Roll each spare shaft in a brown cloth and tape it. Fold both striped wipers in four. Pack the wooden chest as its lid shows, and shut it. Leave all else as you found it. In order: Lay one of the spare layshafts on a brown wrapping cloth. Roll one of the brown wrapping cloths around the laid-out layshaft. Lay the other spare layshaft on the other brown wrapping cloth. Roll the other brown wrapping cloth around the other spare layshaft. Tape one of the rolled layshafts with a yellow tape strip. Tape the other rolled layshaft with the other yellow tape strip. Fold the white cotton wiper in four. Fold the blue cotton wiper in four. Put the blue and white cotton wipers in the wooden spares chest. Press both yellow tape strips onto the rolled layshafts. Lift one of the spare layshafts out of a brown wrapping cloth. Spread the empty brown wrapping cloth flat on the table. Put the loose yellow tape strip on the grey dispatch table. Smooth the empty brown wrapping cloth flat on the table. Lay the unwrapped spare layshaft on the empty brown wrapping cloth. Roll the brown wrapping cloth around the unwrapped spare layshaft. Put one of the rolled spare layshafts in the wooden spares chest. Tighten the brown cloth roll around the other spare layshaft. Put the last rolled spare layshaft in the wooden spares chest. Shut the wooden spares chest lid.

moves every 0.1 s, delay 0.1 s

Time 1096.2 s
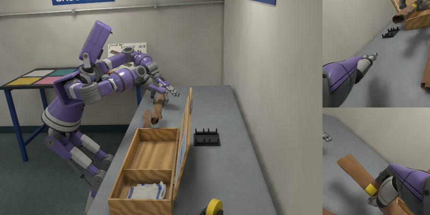C522 R487652639500600500600500503030t518522625i521568626m504566625r487564623e405613590 L494671724499600490419505558029t556396574i527357596m505346602r482355598e431611804

B501490500
B500490500
B500490500
B501489500
B501489500
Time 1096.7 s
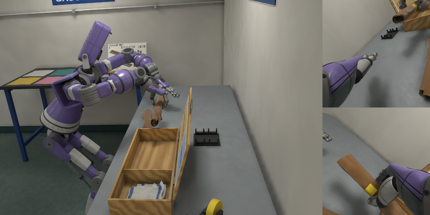C522 R487652634500600500600500503030t518522625i521568626m504566625r487564623e405613585 L494671719499600490419505558029t556396574i527357596m505346602r482355598e431611798

B501488500
B500488500
B501488500
B501489500
B501489500
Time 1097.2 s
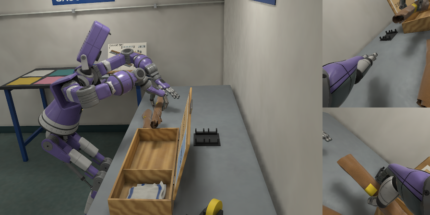C522 R487652628500600500600500503030t518522625i521568626m504566625r487564623e405613579 L493671713499600491419505558029t556396574i527357596m505346602r482355598e431611792

B500489500
B500488500
L499499500 B501488500
B501488500
B501489500
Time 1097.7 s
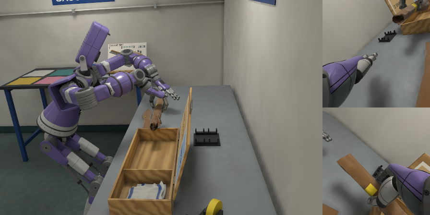C522 R487652622500600500600500503030t518522625i521568626m504566625r487564623e405613573 L493671707499600491419505558029t556396574i527357596m505346602r482355598e431611786

B500489500
B500490500
B501490501
B501490501
B501490500
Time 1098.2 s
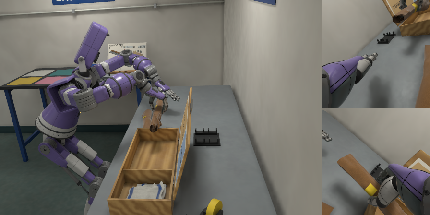C522 R487652617500600500600500504030t518522625i521568626m504566625r487564623e405613568 L493671702499600491419505558029t556396574i527357596m505346602r482355598e430611781

B500491499
B500491500
B500492500
B501492500
B501493500
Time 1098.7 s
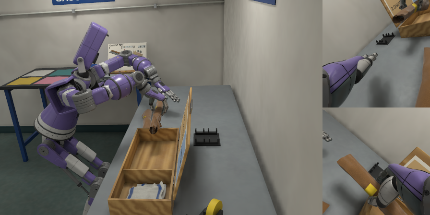C522 R486652612500600500600500503030t518522625i521568626m504566625r487564623e404613563 L493671697499600491419505558029t556396574i527357596m505346602r482355598e430611776

B501493500
B500494500
B500494500
B500495500
B500495500
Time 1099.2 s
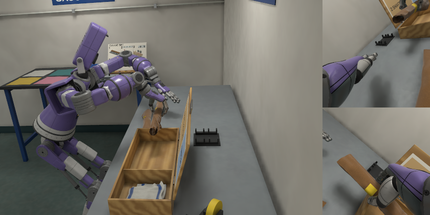C522 R486652608500600500600500503030t518522625i521568626m504566625r487564623e404613559 L493671693499600491419505558029t556396574i527357596m505346602r482355598e430611772

B500496500
B500497500
B501498500
B501498500
hold
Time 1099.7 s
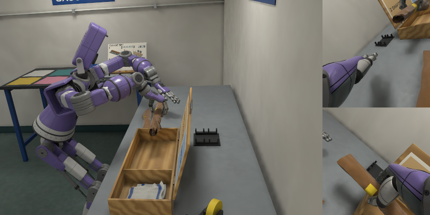C522 R486652607500600500600500503030t518522625i521568626m504566625r487564623e404613558 L493671692499600491419505558029t556396574i527357596m505346602r482355598e430611771

hold
hold
B500499500
B500498500
B500497500
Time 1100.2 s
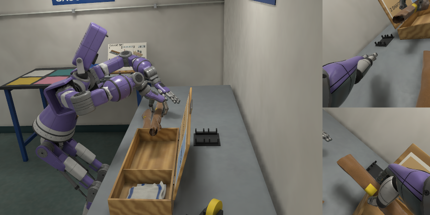C522 R486652606500600500600500503030t518522625i521568626m504566625r487564623e404613557 L493671691499600490419505558029t556396574i527357596m505346602r482355598e430611770

B500497500
B500496500
B500495500
B500494500
B500494500
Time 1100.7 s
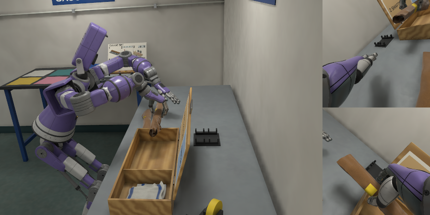C522 R486652604500600500600500503030t518522625i521568626m504566625r487564623e404613555 L493671689499600491419505558029t556396574i527357596m505346602r482355598e430611768

B501493500
B501493500
B501492500
B500492500
B500491500
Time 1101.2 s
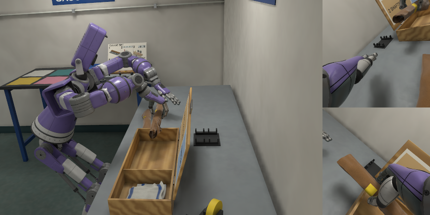C522 R486652601500600500600500503030t518522625i521568626m504566625r487564623e404613552 L493671686499600490419505558029t556396574i527357596m505346602r482355598e430611765

B500491500
B501490501
B501489501
B501489500
B500489499
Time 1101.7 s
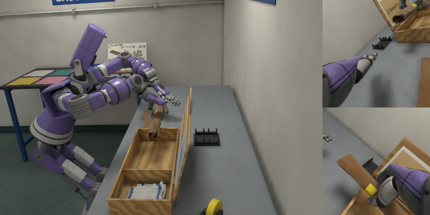C522 R486652595500600500600500504030t518522625i521568626m504566625r487564623e404613546 L492671680499600491419505558029t556396574i527357596m505346602r482355598e429611759

B500489500
B501489500
B501489500
B501489500
B500489500
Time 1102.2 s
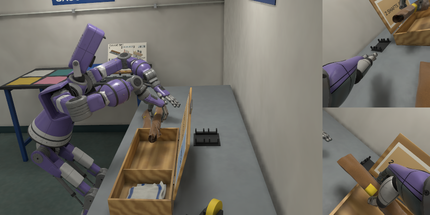C522 R486652589500600500600500504030t518522625i521568626m504566625r487564623e404613540 L492671674499600491419505558029t556396574i527357596m505346602r482355598e429611753

B501488500
B501488500
B501489500
B500489500
B500489500
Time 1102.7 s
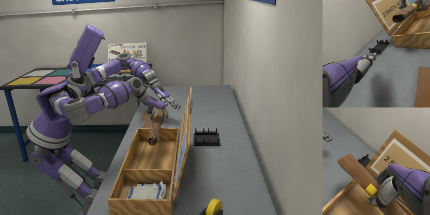C522 R485652583500600500600500504030t518522625i521568626m504566625r487564623e403613534 L492671668499600491419505558029t556396574i527357596m505346602r482355598e429611747

B501489501
B501490500
B501490500
B500490500
B500491500
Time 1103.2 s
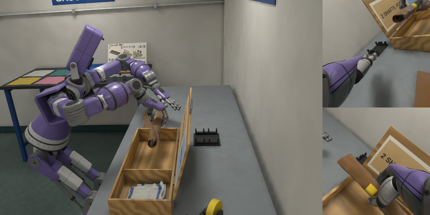C522 R485652578500600500600500504030t518522625i521568626m504566625r487564623e403613529 L492671663499600491419505558029t556396574i527357596m505346602r482355598e429611742

B500492500
B501492500
B501492500
B501493500
B500494500
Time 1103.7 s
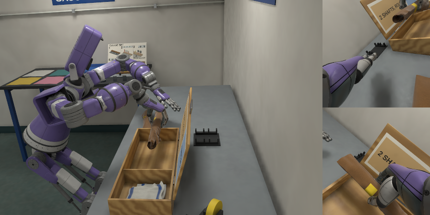C522 R485652574500600500600500504030t518522625i521568626m504566625r487564623e403613525 L491671659499600491419505558029t556396574i527357596m505346602r482355598e429611739

B500495500
B500495500
B500496500
B500497500
B500497500
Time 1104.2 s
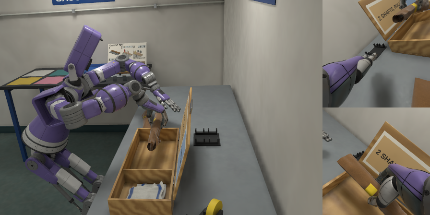C522 R485652572500600500600500504030t518522625i521568626m504566625r487564623e403613522 L491671657499600491419505558029t556396574i527357596m505346602r482355598e428611736

hold
hold
B500498500
B501493500
B501484500
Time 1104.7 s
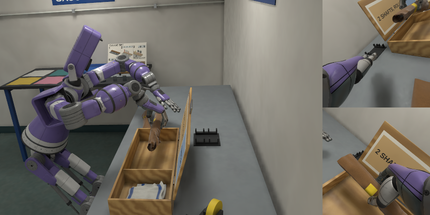C522 R485652571500600500600500504030t518523625i521568626m504566625r487564623e403613521 L491671656499600490419505558029t556396574i527357596m505346602r482355598e428611734

B502476500
B502472500
B502472500
B501475500
B501482501
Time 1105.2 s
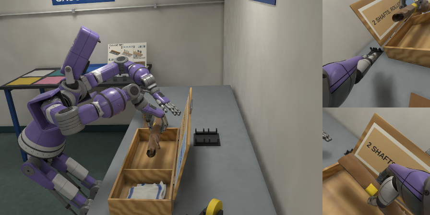C522 R484652557500600500600500504030t518522625i521568626m504566625r487564623e402613508 L491671642499600491419505558029t556396574i527357596m505346602r482355598e428611721

hold
hold
hold
hold
hold
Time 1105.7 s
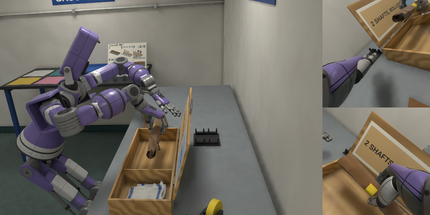C522 R485652556500600500600500504030t518522625i521568626m504566625r487563622e403613506 L491671641499600490419505558029t556396574i527357596m505346602r482355598e428611719

hold
hold
hold
hold
hold
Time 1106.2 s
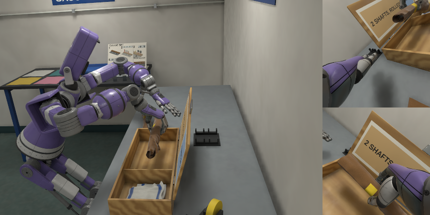C522 R484652556500600500600500504030t518522625i521568626m504566625r487563622e403613506 L491671641499600490419505558029t556396574i527357596m505346602r482355598e428611719

hold
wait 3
R499498501
R500500502499499500500
R500504504498499499500
R501506505497499498500
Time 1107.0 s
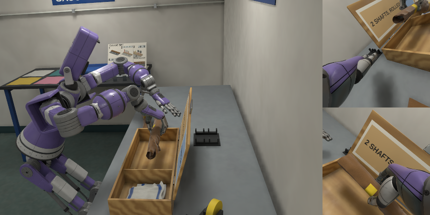C522 R485653556500600499600500505030t518522625i521568626m504566625r487563622e403614506 L491671640499600491419505558029t556396574i527357596m505346602r482355598e428611719

R501511506496498499500
R502512506496498499500
R502513506496498498500
R501513505496498498500
R501513504497498498500
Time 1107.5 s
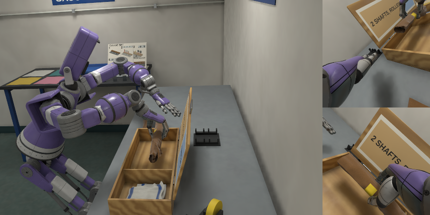C522 R486660558502600493600498507030t519522625i521568626m504566625r487563622e405616507 L491671640499600491419505558029t556396574i527357596m505346602r482355598e428611719

R501513503
R501512502
R500513502500500499500
R501514502
R501514501
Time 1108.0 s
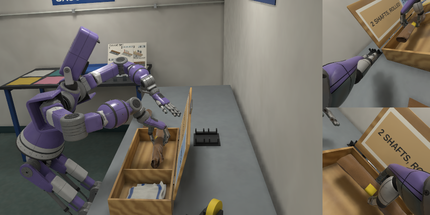C522 R486669559505599491600496509030t519522625i521568626m504566625r487563622e406619507 L491671640499600491419505558029t556396574i527357596m505346602r482355598e428611719

R501513500501500499500
R500513501
R499513500503500499500e498505499
R499513500504500500500e497505498
R499512499505500500500e497505498
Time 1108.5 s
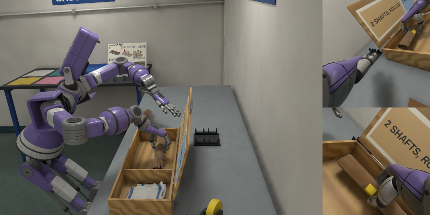C522 R487679560506600493599495509030t519522625i521568626m504566625r487563622e407624507 L491671640499600491419505558029t556396574i527357596m505346602r482355598e428610719

R499510500505500500500e497506498
R500504500504500500500e497504498
R500501500503500500500e498501499
R499500500e500501500
Re500499500
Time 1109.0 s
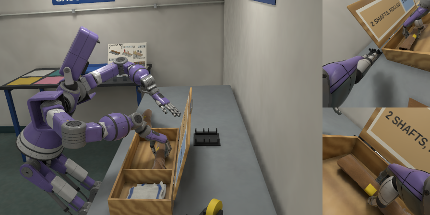C522 R487686559505600500600495509030t519522625i521568626m504566625r487563622e405627506 L491671640499600491419505558029t556396574i527357596m505346602r482355598e428611719

hold
hold
hold
hold
R499496501
hold
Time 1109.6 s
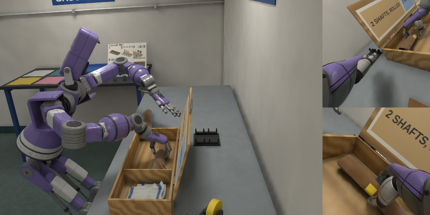C522 R487686559505600500600495509030t519522625i521568626m504566625r487563622e405627506 L491671640499600491419505558029t556396574i527357596m505346602r482355598e428611719

hold
hold
hold
hold
hold
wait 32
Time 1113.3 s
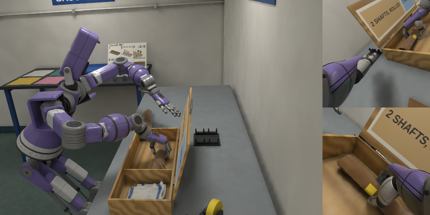C522 R487686560505600500599495509029t519523625i521568626m504566625r487563622e405627506 L491671640499600491419505558029t556396574i527357596m505346602r482355598e428611719

R500495501501500500500
R500496500502500501500
R500497500503500501500
R500497500503500501500
hold
hold
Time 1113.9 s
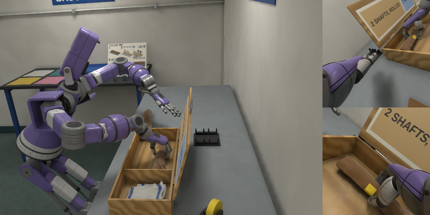C522 R487686560503600504600496509029t519523625i521568626m504565625r487563622e405627506 L491671640499600491419505558029t556396574i527357596m505346602r482355598e428611719

hold
R499500500
Rt499532490i499483495m501493498r501496498
R499498500t498517495i500493498m501499499r501503499
Rt497502499i500502500m500505500r501509499
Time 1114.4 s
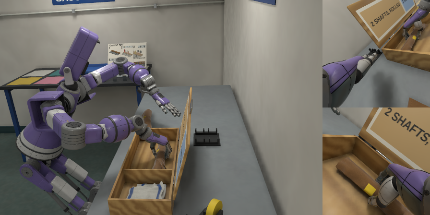C522 R487687560503600504600496509029t519523625i521568626m504566625r487563622e405627506 L491671640499600490419505558029t556396574i527357596m505346602r482355598e428611719

Rt496498499i500504499m500506500r500509500
Rm500505499r500508500
Rt497499499i500501499m500503500r500503500
Rm500501500
Rt499500500
Rt501502500r500497500
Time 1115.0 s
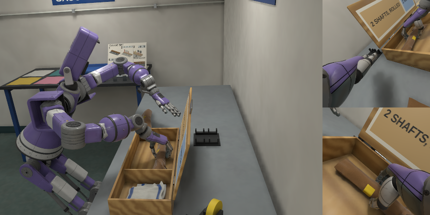C522 R487686560504600504600496509038t514521624i521573625m504573625r488573621e405627506 L490671641499600490419505558029t556396574i527357596m505346602r482355598e428611719

Rt501507500i500497500m500499500r500495500
Rt502511498i500495499m500498499
Rt501511498i500494499m500497499
Rt501508499m500498500r500498500
Rt500501500i500498500m500500501r500499500
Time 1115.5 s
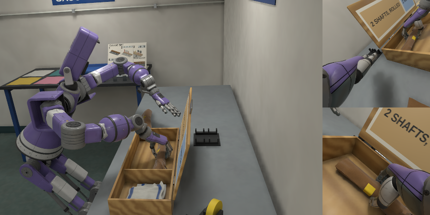C522 R487686560503600504600496508034t515524624i521574625m504571625r488569621e405627506 L490671640499600490419505558029t556396574i527357596m505346602r482355598e428611719

hold
Rt500501500r500499500
Rt499500500i500499500
R500501500
hold
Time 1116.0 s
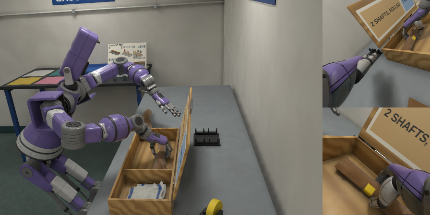C522 R487686560503600504600496509035t515523624i521574625m504572625r488568622e405627506 L490671641499600490419505558029t556396574i527357596m505346602r482355598e428611719

Rt500501500i500499500
Rr500499500
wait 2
Rt500498500i500502500m500503500r500504500
Rt500493500i500505500m500507500r500510500
Rt500491500i500507500m500508500r500511500
Rr500509500
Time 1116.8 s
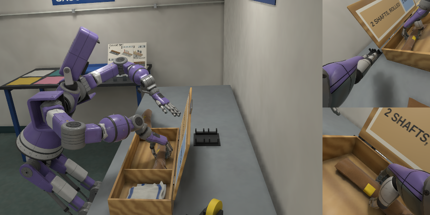C522 R487687560503600504600496509040t515520624i521575625m504574626r488572622e405627506 L490671641499600490419505558029t556396574i527357596m505346602r482355598e428611719

hold
hold
hold
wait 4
R500496500
R500491500
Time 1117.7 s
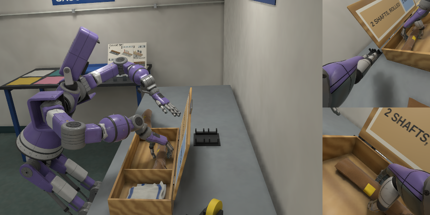C522 R487687560503600504600496509052t515513624i521580625m504580626r488580622e405627506 L490671641499600490419505558029t556396574i527357596m505346602r482355598e428611719

R500485500
R500481500
R500480500
R500479500
R499484500
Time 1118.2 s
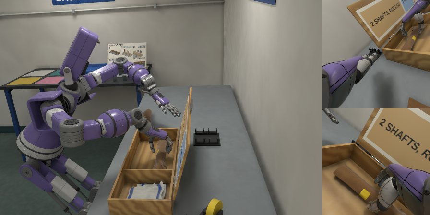C522 R487678560504600504600496509052t515513624i521580625m504580626r488580622e404625506 L490671641499600490419505558029t556396574i527357596m505346602r482355598e428611719

R499488500
hold
R500498500
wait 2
Lt503502501i500501502
Lt518519512i498508510m500505505r501502502
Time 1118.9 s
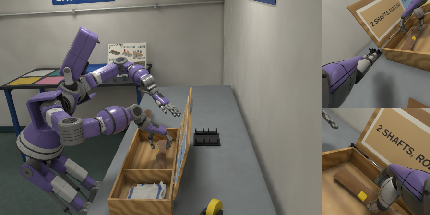C522 R487674560503600504600496509052t515513624i521580625m504580626r488580622e404623505 L490671641499600490419505558029t556396574i527357597m505346602r482355598e428611719

Lt521547530i496518517m500521516r502510510
Lt501576544i495533524m499536520r504520515
Lt458591540i496526517m499536515r504530519
Lt446572522m500524508r503526514
Lt454542505i499509504m500513503r502518508
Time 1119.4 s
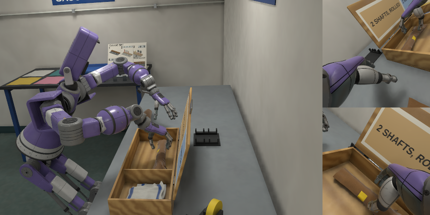C522 R487674560503600504600496509052t515513624i521580625m504580626r488580622e404623505 L490671641499600491419505558089t540493626i521389622m504387624r487385618e428611719

Lt477520497
hold
R500498500e501495501 L500499502t495494500i500506502m500507500r500507500
R500496500 L499498505500499500500t497489501i500511501m500512500r500512500
R500492500 L497497509500498500500t498489501i500511501m500512500r500512500
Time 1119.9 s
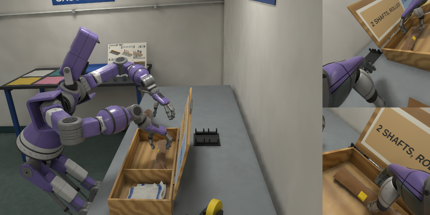C522 R487673559503600504600496509052t515513624i521580625m504580626r488580622e404622505 L490671641499600490419505558095t516507624i521397625m504396625r488397621e428611719

R500489500 L496497513500496500500i500511500m500512500r500511500
R500485499 L494496516501495501500t500496500i500503500m500505500r500506500
R499482498500501500500 L493495520501495501500t500496500i500504500m500504500r500504500
R498481497 L492496521501495501500t500499500i500499500m500501500
R497481497499501501500 L492496522500494500500t500493500i500504500m500503500
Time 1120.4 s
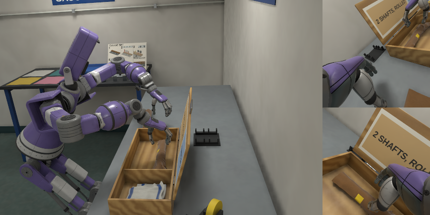C522 R487666559504600504600496508052t515513624i521580625m504580626r488580622e403620505 L487669649499600491415504552072t515497625i521409626m504409625r488410621e423611724

R496481496 L491497522501494500500t500499500i500501500m500501500
R495482495499502500500 L491498522501494501500t500494500i500503500m500502500
R493484493 L490499521501494501500t500502500i500499500m500499500e484500512
R491485492499502500500 L490499521501494501500
R489487490499502500500 L489499521501494501500i500499500m500499500
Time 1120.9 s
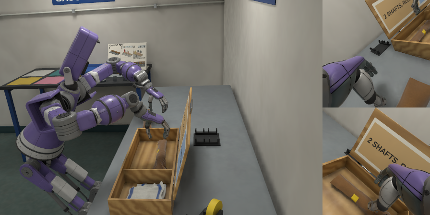C522 R484657556504600503600496505052t515513624i521580625m504580626r488580622e401617504 L482668660500600492409503542067t515494625i521411626m504411625r488410621e414612732

R488489490499502500500 L489500521501494501500
R487491489499502500500 L488501521501493501500
R486492489500502500500 L488503520501493501500
R485493489500502500500 L488505519501493500500
R485494489499502500500 L488507518501493500500
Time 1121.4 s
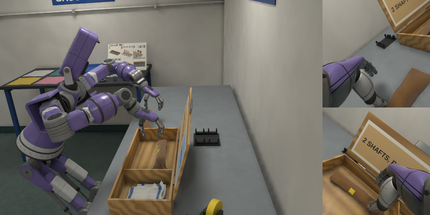C522 R478652550504600502600496502052t515513624i521580625m504580626r488580622e395616501 L476668670499600493405501531070t515496625i521410626m504410625r488410621e404616738

R485495489 L487509518501493501500
R485496488499501500500 L486510517501494501500
R486497489 L487510516501494501500
R487498491500502500500 L488509513501495500500
R489499492 L491508511500495500500
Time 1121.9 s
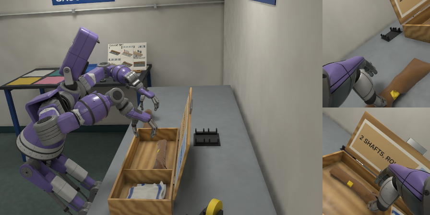C522 R470650544505600500600495499052t515513624i521580625m504580626r488580622e385617497 L468673679499600495402500519070t515496625i521410626m504410625r488410621e393623742

R492500494 L493506508500497500500
R496500496499500500500 L496504505500498501500
hold
hold
hold
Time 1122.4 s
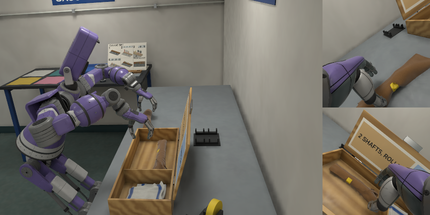C522 R468650542505600499600495498052t515513624i521580625m504580626r488580622e383618496 L466675682499600494401500516070t515496625i521410626m504410625r488410621e390624743

L500502500
L500505500
L499509500
L499511500
L499514500
